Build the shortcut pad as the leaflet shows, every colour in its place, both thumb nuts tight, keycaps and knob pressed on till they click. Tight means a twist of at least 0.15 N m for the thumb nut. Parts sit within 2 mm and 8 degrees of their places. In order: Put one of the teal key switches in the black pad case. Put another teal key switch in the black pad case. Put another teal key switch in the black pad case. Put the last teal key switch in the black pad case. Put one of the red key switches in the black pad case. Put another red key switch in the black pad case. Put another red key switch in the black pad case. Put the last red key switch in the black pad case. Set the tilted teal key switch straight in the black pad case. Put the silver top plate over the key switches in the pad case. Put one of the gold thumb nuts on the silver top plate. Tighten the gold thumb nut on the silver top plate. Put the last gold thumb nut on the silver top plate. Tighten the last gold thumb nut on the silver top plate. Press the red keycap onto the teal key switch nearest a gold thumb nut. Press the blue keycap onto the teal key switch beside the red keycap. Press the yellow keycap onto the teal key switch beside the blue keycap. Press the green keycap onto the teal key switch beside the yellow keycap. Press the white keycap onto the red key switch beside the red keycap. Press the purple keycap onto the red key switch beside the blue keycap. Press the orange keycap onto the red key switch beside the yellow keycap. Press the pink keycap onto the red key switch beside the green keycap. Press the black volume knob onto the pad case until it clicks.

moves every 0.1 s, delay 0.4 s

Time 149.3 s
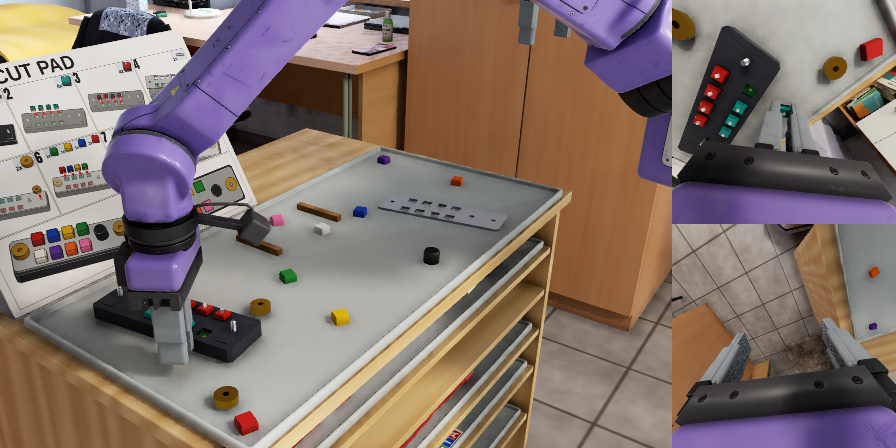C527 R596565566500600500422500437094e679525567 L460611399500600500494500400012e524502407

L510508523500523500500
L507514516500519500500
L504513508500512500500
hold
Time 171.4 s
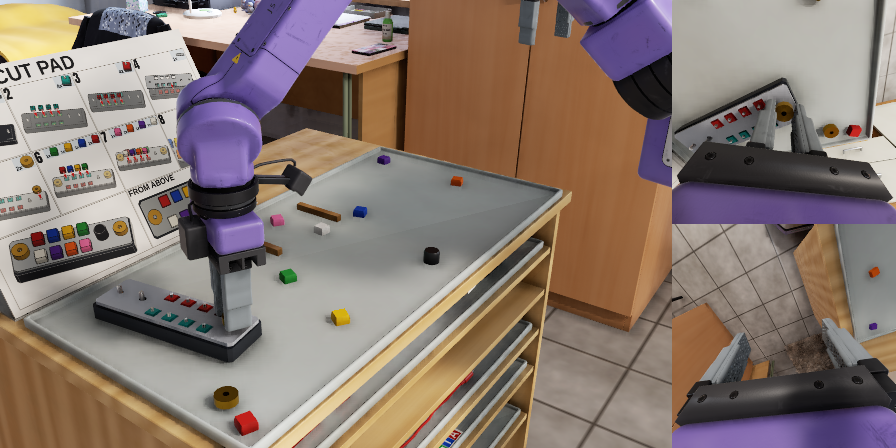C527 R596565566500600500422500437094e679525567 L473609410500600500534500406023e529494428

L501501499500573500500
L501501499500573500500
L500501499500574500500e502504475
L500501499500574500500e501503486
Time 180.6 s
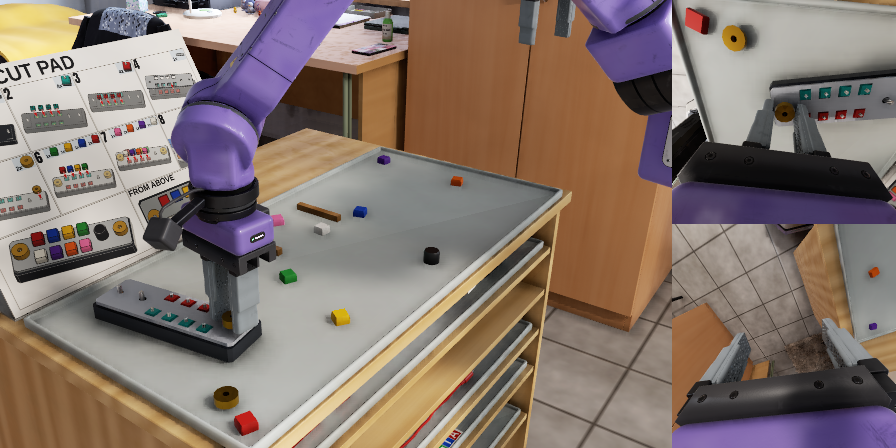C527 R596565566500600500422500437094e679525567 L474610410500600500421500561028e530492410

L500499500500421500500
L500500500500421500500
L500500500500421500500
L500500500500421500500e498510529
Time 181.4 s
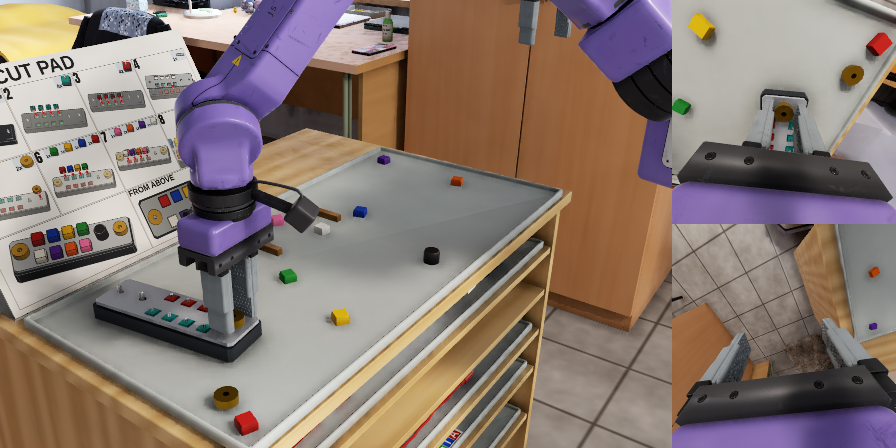C527 R596565566500600500422500437094e679525567 L474609410500600500455500411028e529495432

L500500500501420500500
L500499500501421500500e500512518
L500499500500421500500
L500500500500421500500
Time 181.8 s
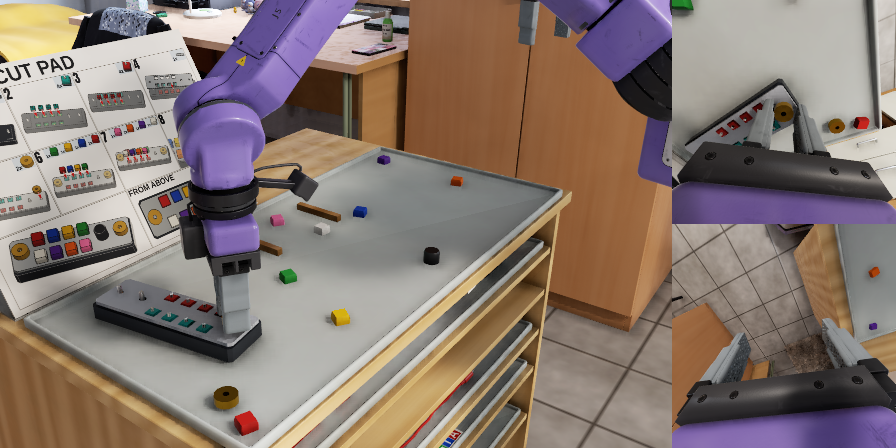C527 R596565566500600500422500437094e679525567 L474609410500600500541500409028e529499440

L500500500500421500500
L500500500500420500500e500510513
L500500500500420500500
L500500500500420500500
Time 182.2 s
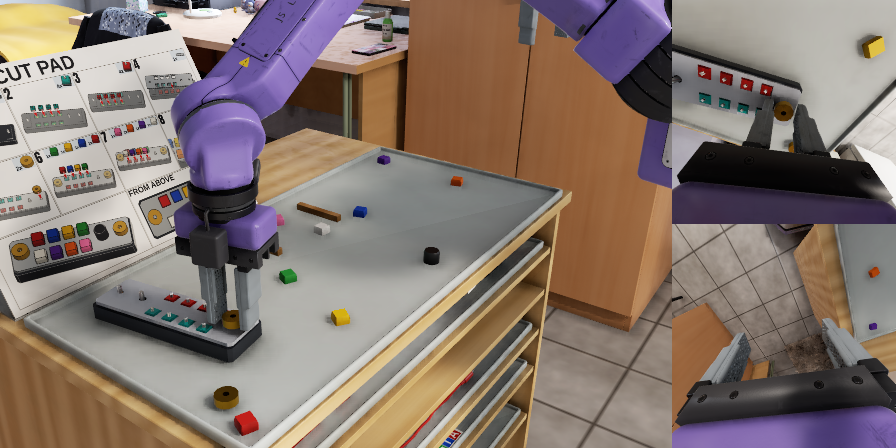C527 R596565566500600500422500437094e679525567 L474609410500600500597500474028e529503446

L500500500500421500500e500509510
L500500500500425500500
L500500500500445500500
L500500500500473500472
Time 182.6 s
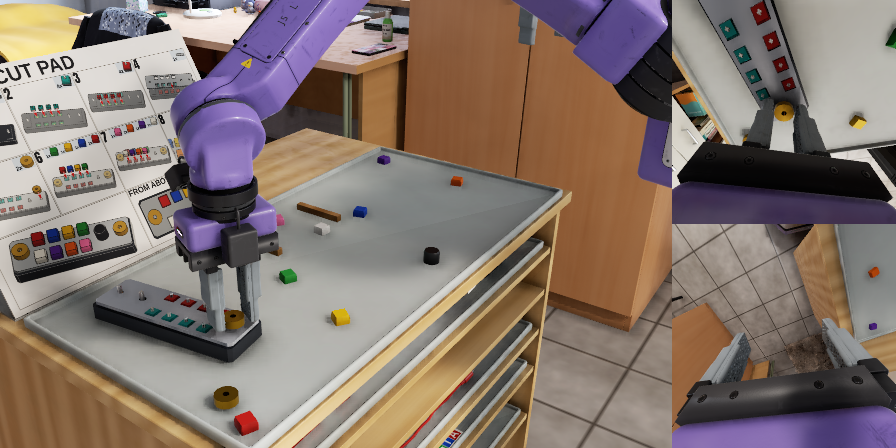C527 R596565566500600500422500437094e679525567 L473609410500600500581500559028e529506451

L500500500500511500500e501500501
L500500500500542500500
L500500500500563500500
L500500500500572500500e500493493
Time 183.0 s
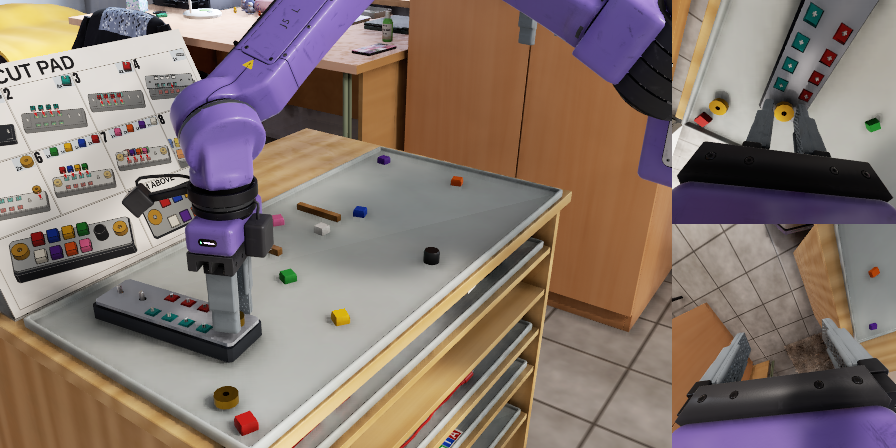C527 R596565566500600500422500437094e679525567 L473609410500600500518500598026e529508453

L500500500500575500500
L500501500500575500500e500493493
L500501500500575500500
L500501500500575500500
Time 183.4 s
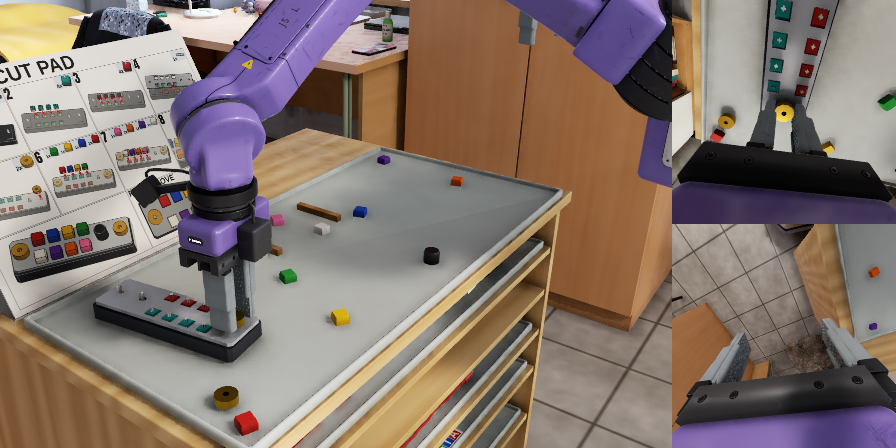C527 R596565566500600500422500437094e679525567 L473609410500600500557500582023e529508452

L500501500500575500500e500491488
L500501500500575500500
L500501500501575500500e500491486
L500501500500575500500
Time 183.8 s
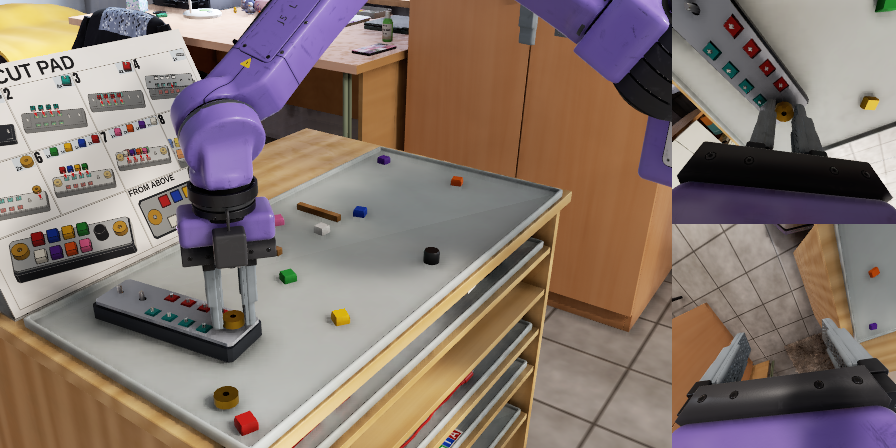C527 R596565566500600500422500437094e679525567 L473609410500600500599500513023e529505450

L500501500500575500500
L500501500500575500500
L500502500500575499500e500490479
L500502500500575499500
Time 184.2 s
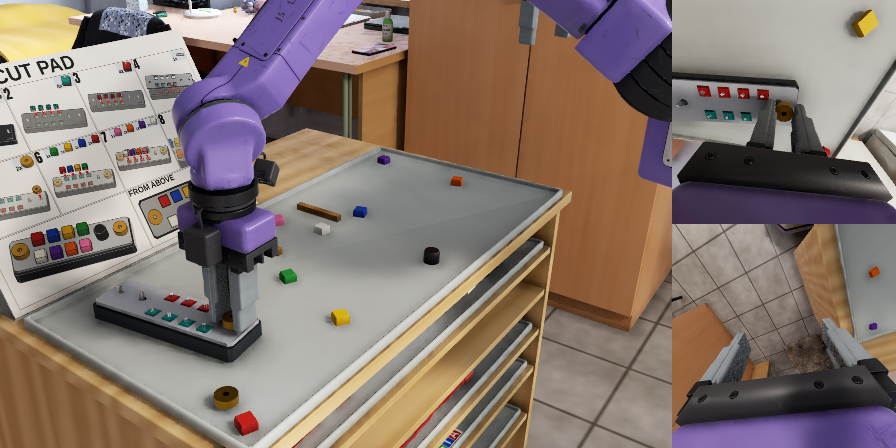C527 R596565566500600500422500437094e679525567 L473609410500600500576500435023e529502445

L500502500500575499500
L500502500500575500500e500491475
L500502500500575500500
L500502500500575500500
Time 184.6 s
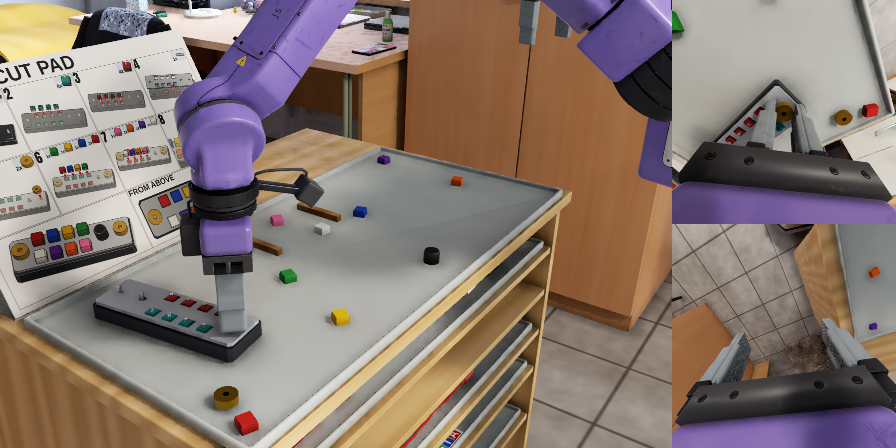C527 R596565566500600500422500437094e679525567 L473609410500600500502500400023e529498439

L500502500500575499500
L500502500500575499500e501495470
L500502500501575499500
L500502500501575499500
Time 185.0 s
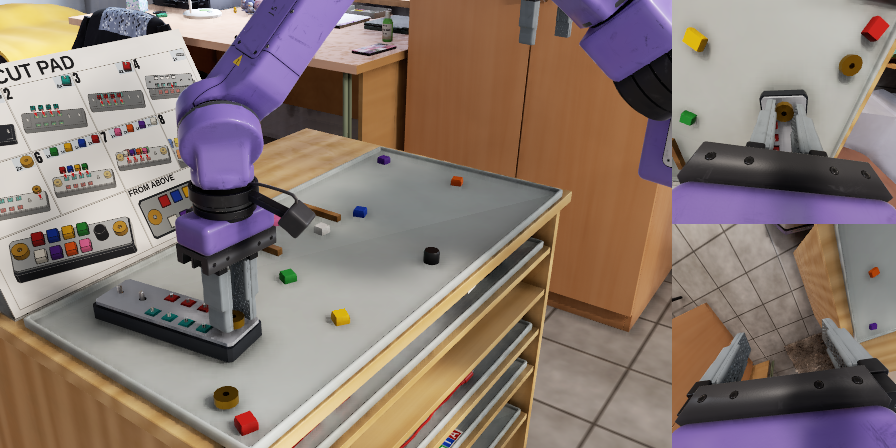C527 R596565566500600500422500437094e679525567 L473609410500600499427499431023e529495432

L500502500501575499500e502499468
L500502500500575500500
L500502500500575500500
L500501500500571500500
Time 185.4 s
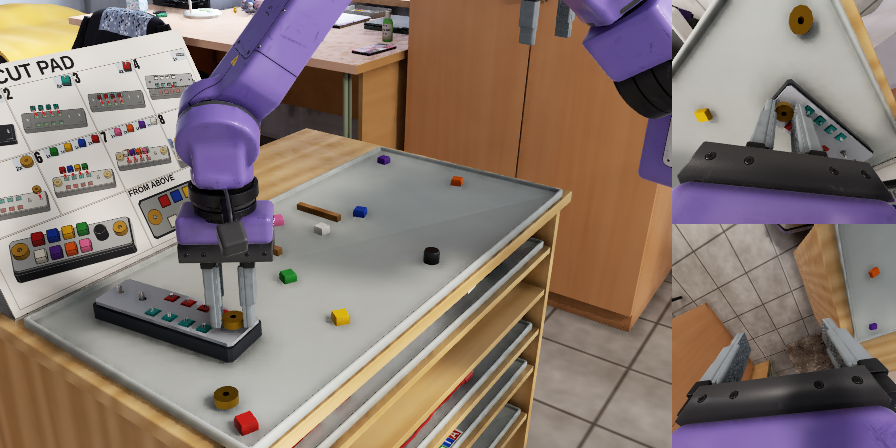C527 R596565566500600500422500437094e679525567 L473610410500600499400500508023e529493422

L500501500501551500500
L500501500501529500500
hold
hold
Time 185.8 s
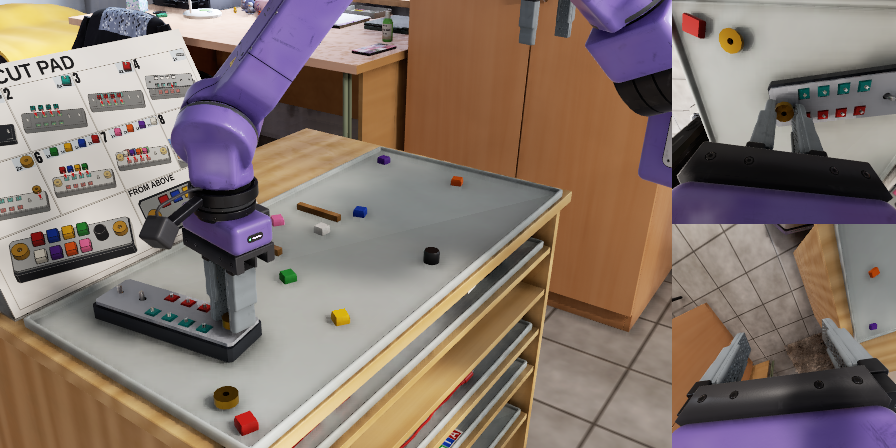C527 R596565566500600500422500437094e679525567 L473610410500600499439500579023e530493412

hold
hold
L500501500500499500515
L500501500500499500505
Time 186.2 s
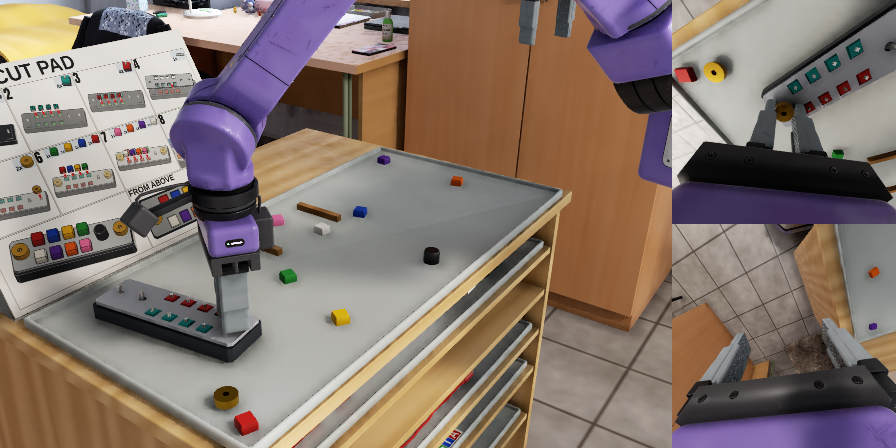C527 R596565566500600500422500437094e679525567 L473610410500600500470500596023e531493405

hold
hold
hold
hold
L500500499500487500500
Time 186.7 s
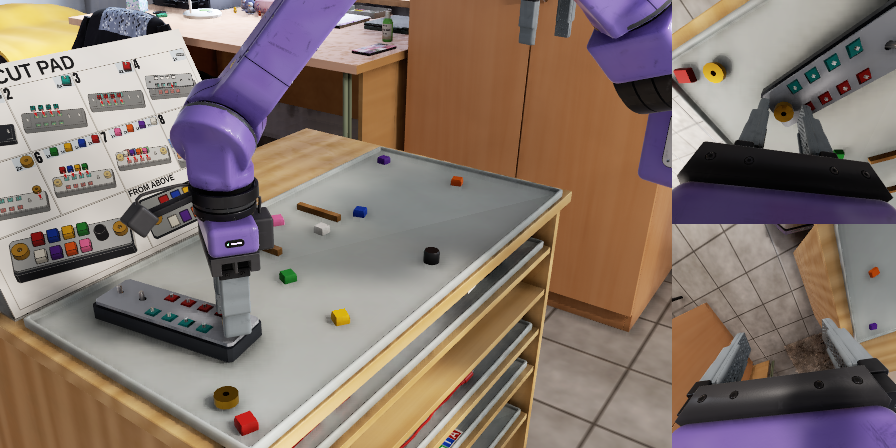C527 R596565566500600500422500437094e679525567 L473610410500600500471500596036e531493405

L500500500500463500500
L500500500500441500500
L501500500500427500500
L500499500500422500500e496500537
L500499500500421500500
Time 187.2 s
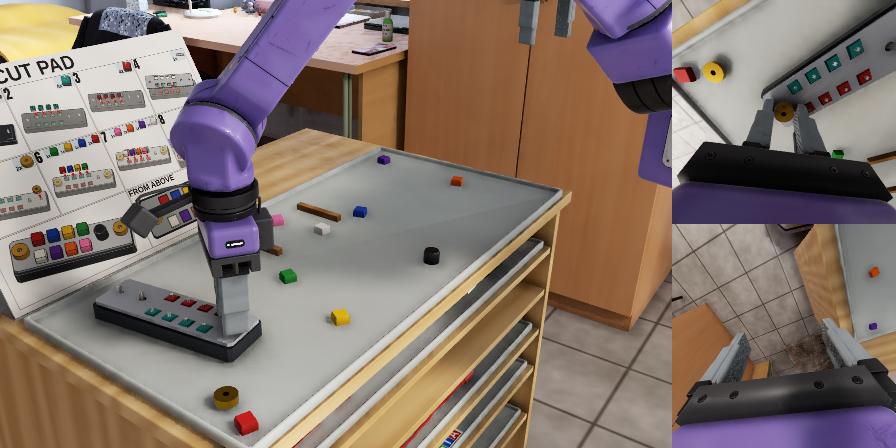C527 R596565566500600500422500437094e679525567 L473610410500600500468500595028e531493406

L500499500500421500500
L500500500500421500500
L500500500500421500500e498507533
L500500500500421500500
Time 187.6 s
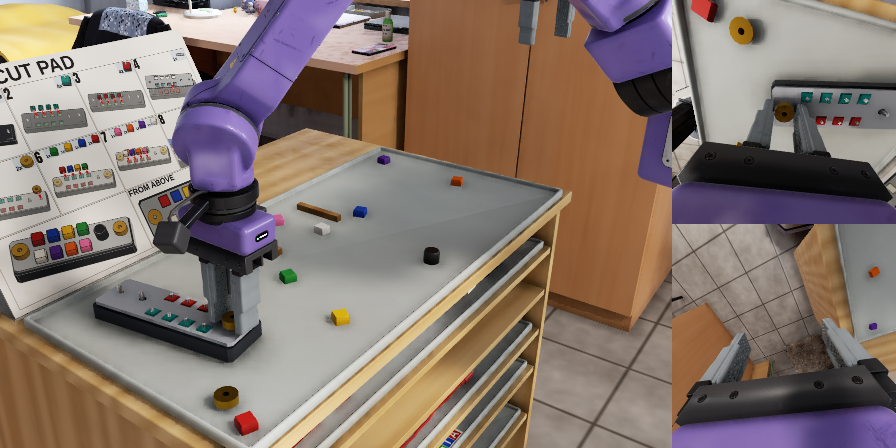C527 R596565566500600500422500437094e679525567 L474610410500600500414500551028e530493415

L500500500500421500500
L500500500500421500500e498510530
L500499500500421500500
L500499500500421500500
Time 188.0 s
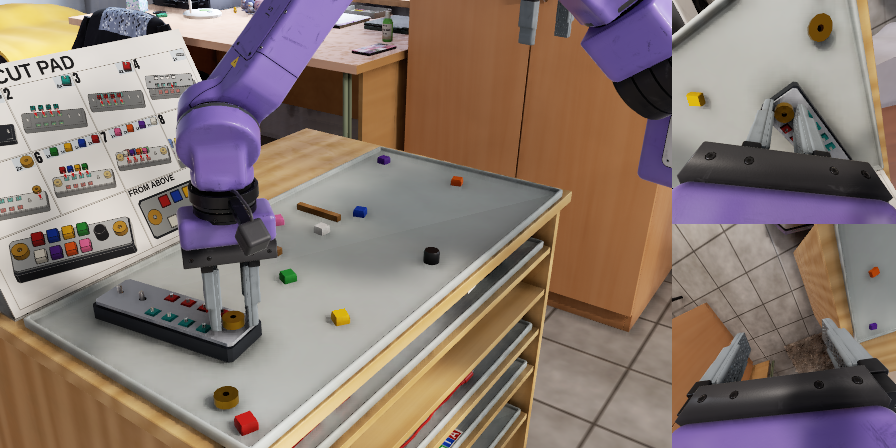C527 R596565566500600500422500437094e679525567 L474610410500600500406500465028e529494426

L500500500500421500500e499512524
L500500500500421501500
L500500500500421501500
L500500500500421500500e500512519
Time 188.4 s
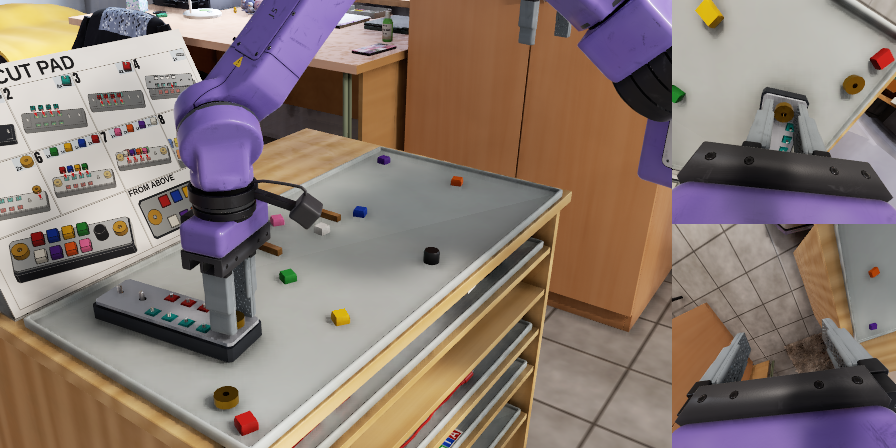C527 R596565566500600500422500437094e679525567 L474610410500600500468500405028e529497436

L500500500501420500500
L500500500501420500500
L500500500500420500500e500511514
L500500500500421500500
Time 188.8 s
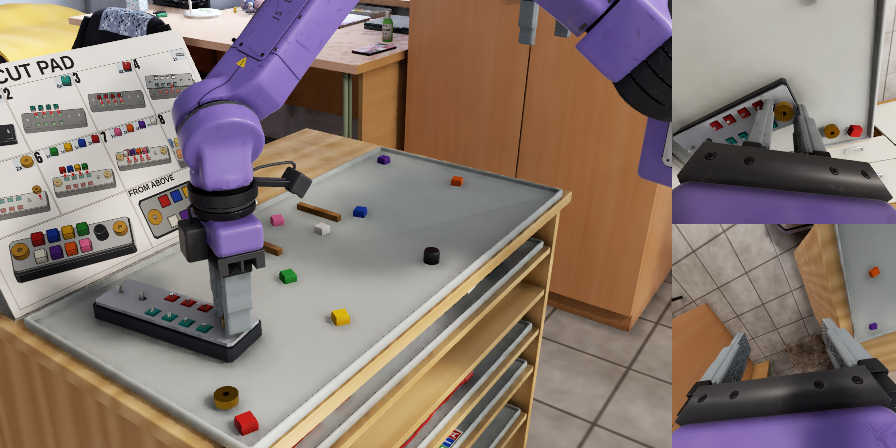C527 R596565566500600500422500437094e679525567 L473610410500600499553500415028e529500443

L500500500500421500500e501511514
L500500500500421500500
L500499500500420500500
L500500499500420500500e501508509
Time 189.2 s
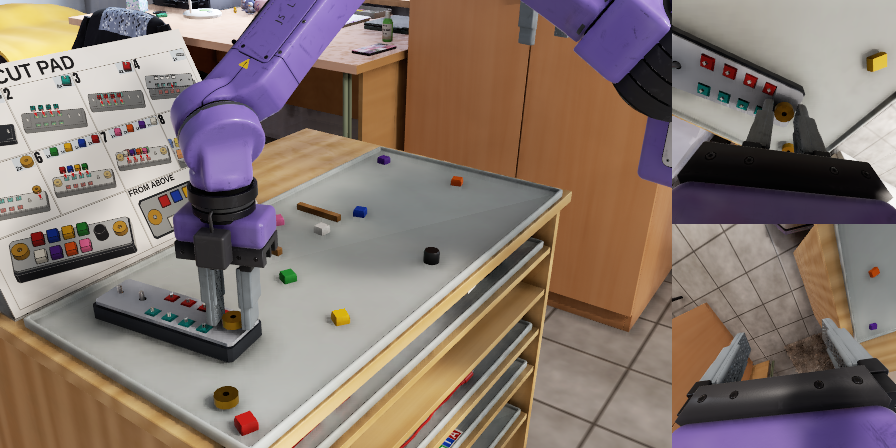C527 R596565566500600500422500437094e679525567 L473610410500600500599500487028e529504448

L500500500500434500500
L501500500500458500500
L500500500500492500472
L500500500500528500500e500498499
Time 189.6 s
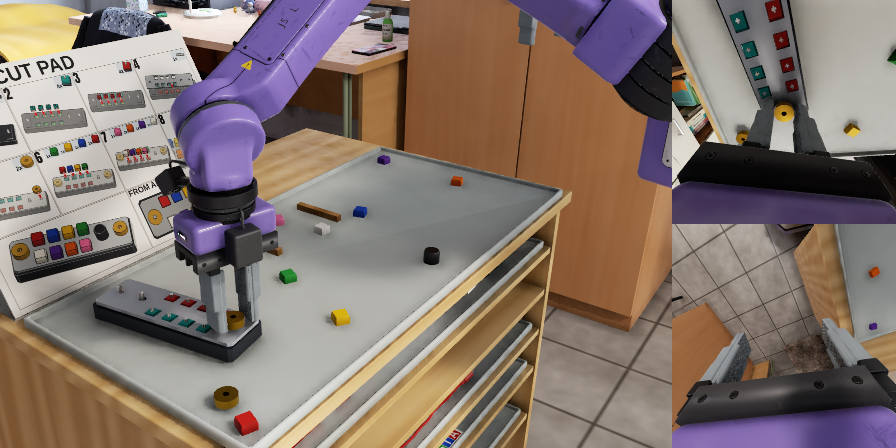C527 R596565566500600500422500437094e679525567 L473610410500600500573500569028e529507452

L500500500500554500500
L500500500500569500500
L500500500500574500500e500493493
L500500500500575500500
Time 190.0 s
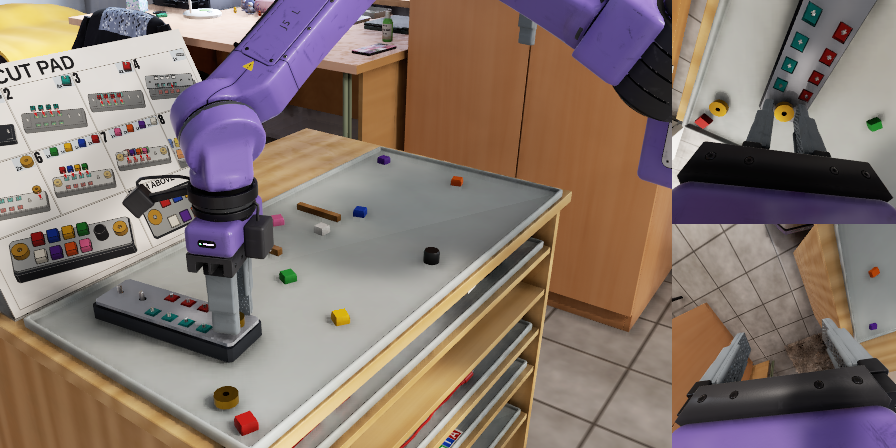C527 R596565566500600500422500437094e679525567 L474610410500600500525500597024e529509453

L500500500500575500500
L500501500500575500500e500492490
L500501500500575500500
L500501500500575500500
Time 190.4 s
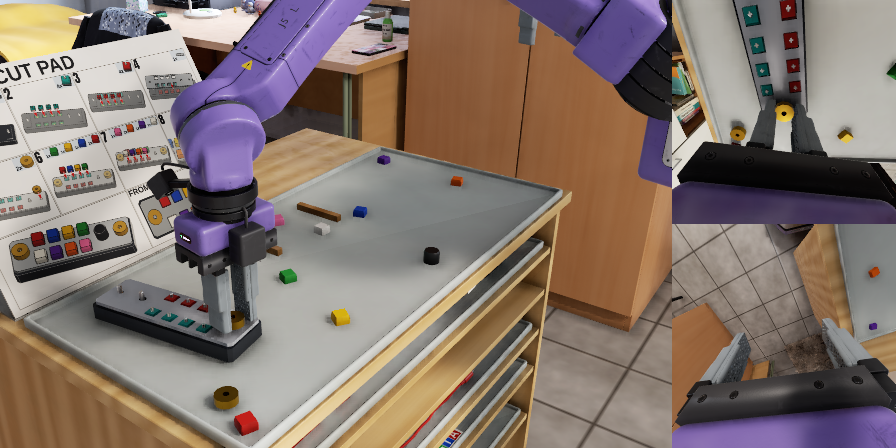C527 R596565566500600500422500437094e679525567 L474610410500600500579500562023e529507451

L500501500501575500500e500490486
L500501500501575500500
L500501500501575500500
L500501500500575500500
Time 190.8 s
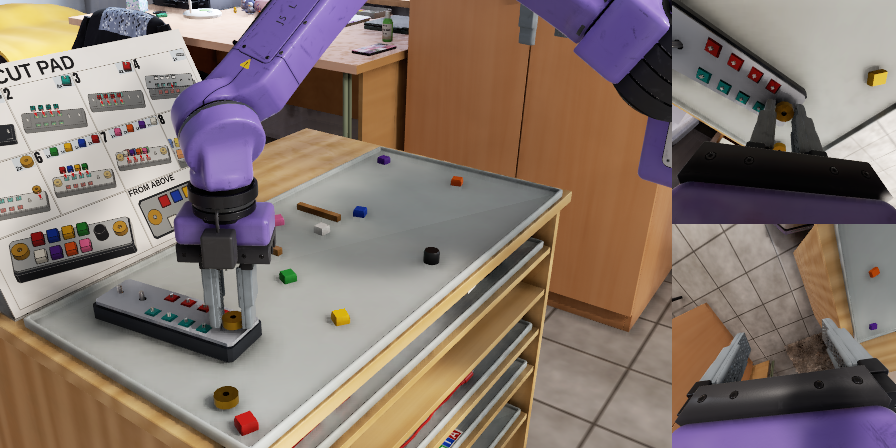C527 R596565566500600500422500437094e679525567 L473610410500600499598500483023e529504448

L501501500500575500500e500490481
L501501500500575500500
L501502500500575499500
L501502500500575499500
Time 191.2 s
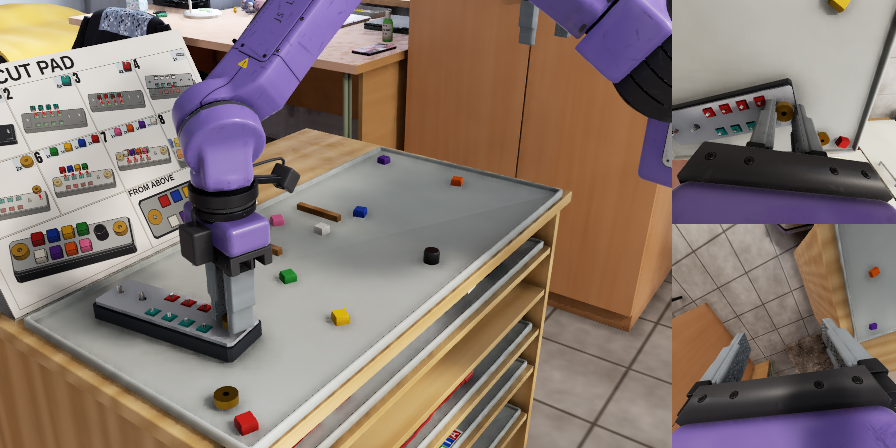C527 R596565566500600500422500437094e679525567 L473610410500600500553500415023e529501443

L501502500500575499500e500492475
L501502500500575500500
L501502500500575500500
L500502500500574500500
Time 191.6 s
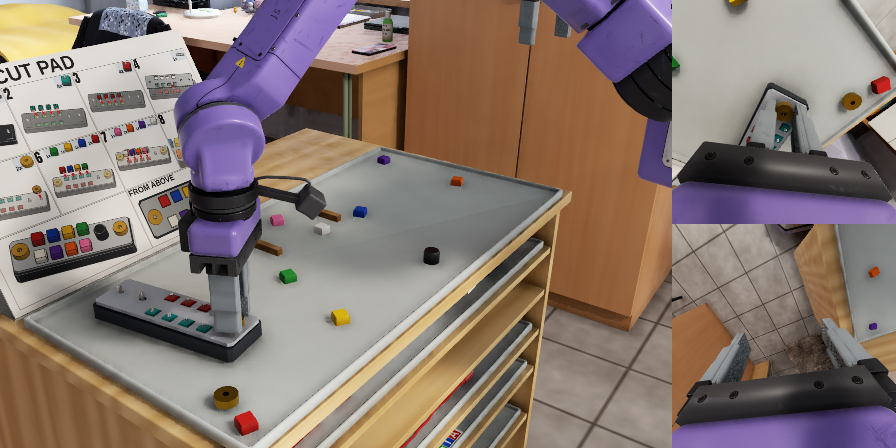C527 R596565566500600500422500437094e679525567 L473610410499600500473500404023e529497437

L500502499500574500500e501495470
L500502499500575499500
L500502499500575499500
L500502499500575499500
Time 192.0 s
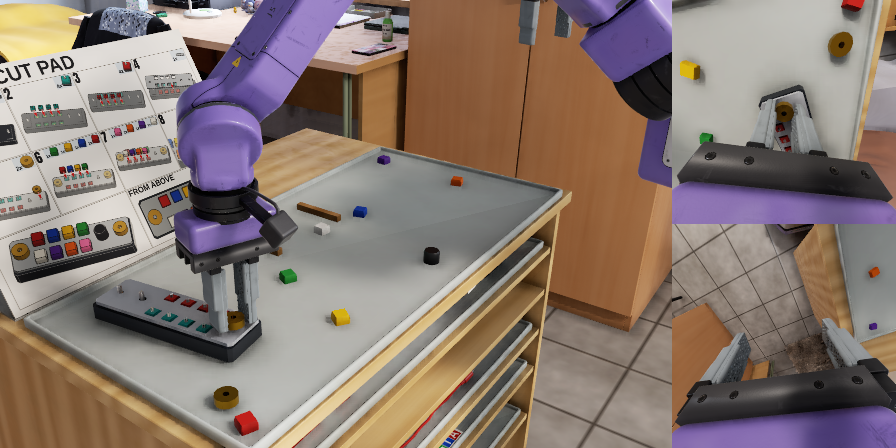C527 R596565566500600500422500437094e679525567 L473610410500600500410499456023e529494428

L500501500500575500500e503501467
L500501500501575500500
L500501500501562500500
L500501500501540500500
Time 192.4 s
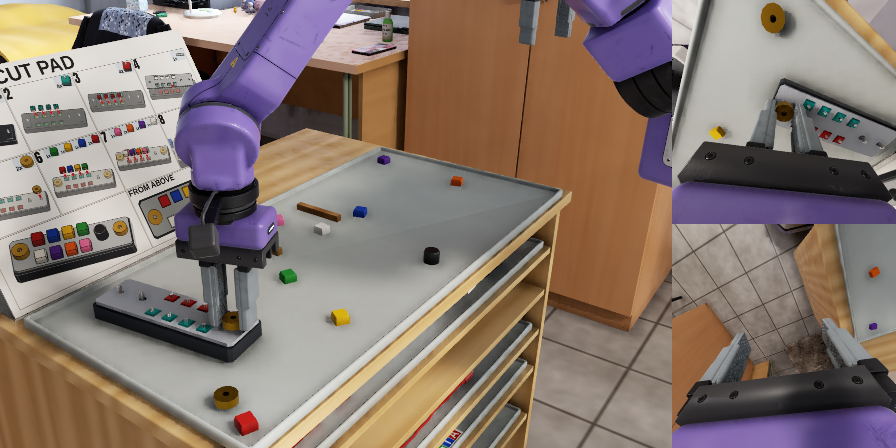C527 R596565566500600500422500437094e679525567 L473610410500600499407500537023e529493419

hold
L500501500500506500500
hold
hold
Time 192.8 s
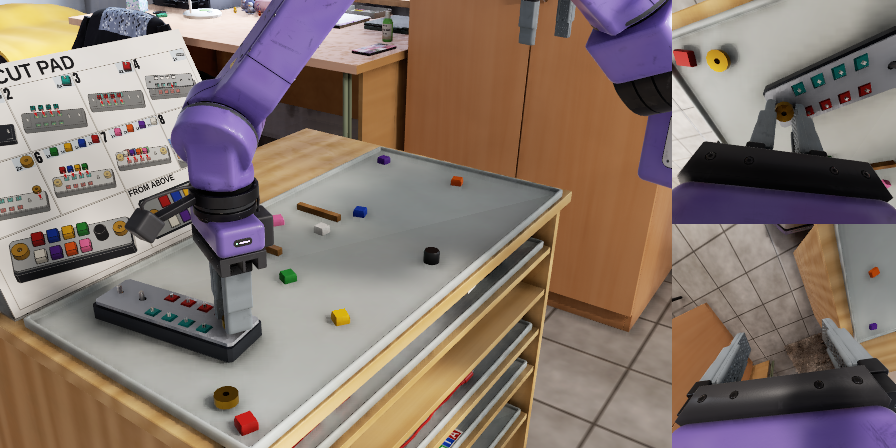C527 R596565566500600500422500437094e679525567 L474610410500600500463500593023e530493408

L500501500500500500514
L500501500500500500505
hold
hold
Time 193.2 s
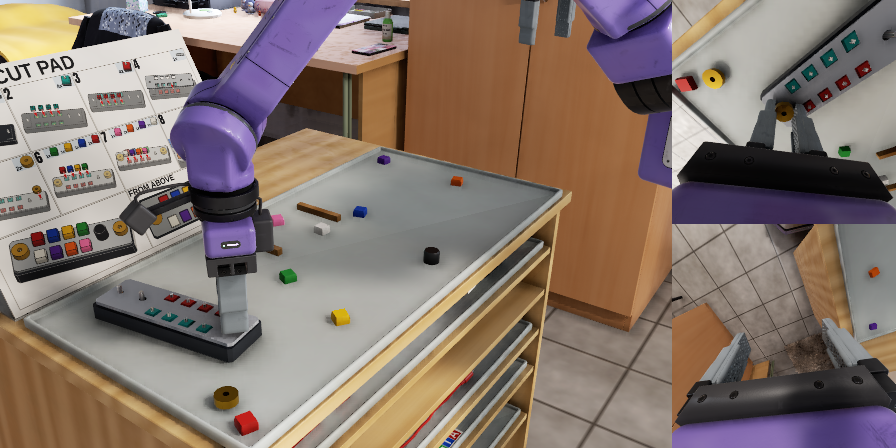C527 R596565566500600500422500437094e679525567 L474610410500600500479500598023e531493406

L500500499500495500500
L500500499500475500500
L500499499500452500500
L500499500500433500500e496497533
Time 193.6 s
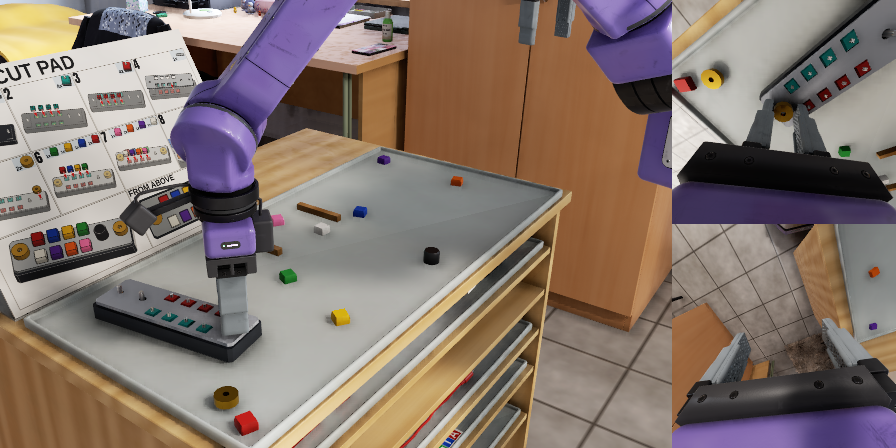C527 R596565566500600500422500437094e679525567 L474610410500600500479500598028e531494405

L500499500500425500500
L500500501500423500500
L500500500500422500500
L500500500500422500500
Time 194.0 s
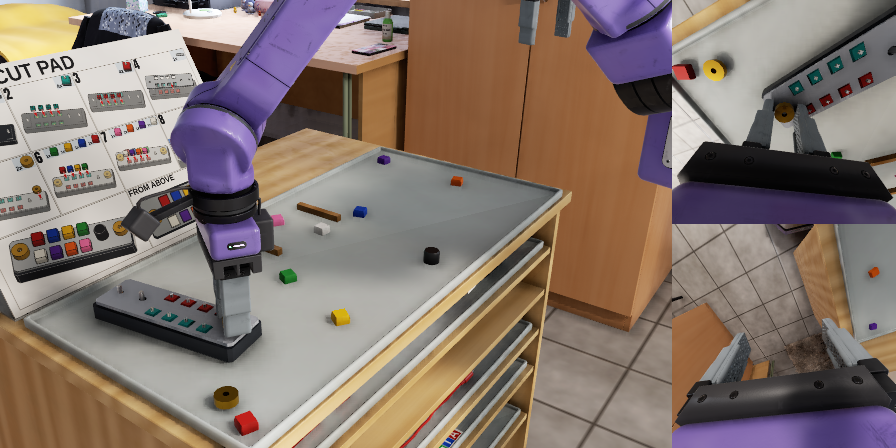C527 R596565566500600500422500437094e679525567 L474610410500600500459500591028e530493408

L500499500500422500500e498506534
L500499500500422500500
L500499500500422500500
L500500500501422500500
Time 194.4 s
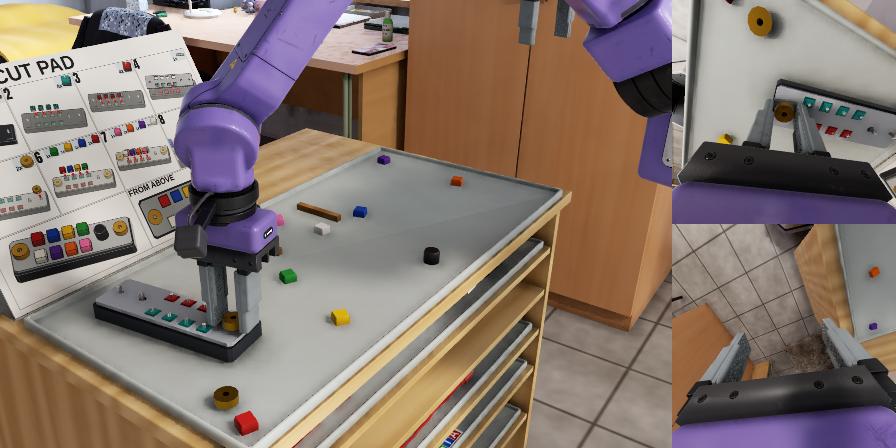C527 R596565566500600500422500437094e679525567 L474610410500600500405500530028e529493419

L500500500501422500500e498511528
L500500500500422500500
L500500500500422500500
L500500501500422500500
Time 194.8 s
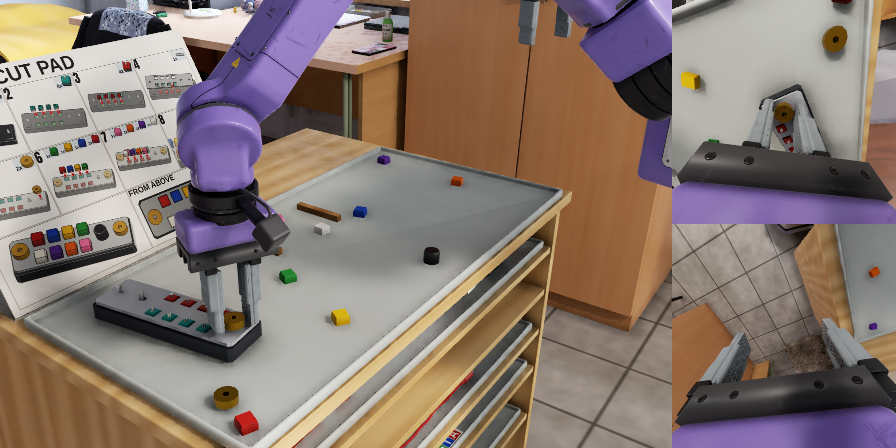C527 R596565566500600500422500437094e679525567 L474610410500600500416500446028e529495430

L500500500500422500500e500512521
L500499500500422500500
L500500500500422500500
L500500500500422500500e500511517
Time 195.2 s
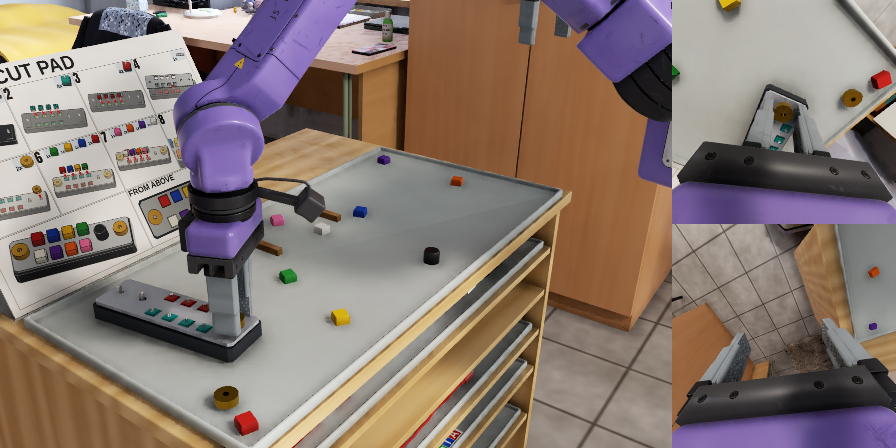C527 R596565566500600500422500437094e679525567 L474610410500600500487500401028e529498439

L500500500500422500500
L500500500500422500500
L500500499500422500500e500510512
L500500500500422501500
